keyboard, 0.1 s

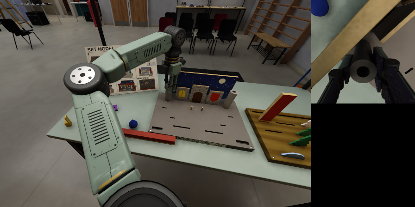R 72 379 525, 0 100 0, 56 0 -83, 31. Base. Camera 468, 0 69 73, 100 0 0

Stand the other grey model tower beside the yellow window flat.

> r1 z15
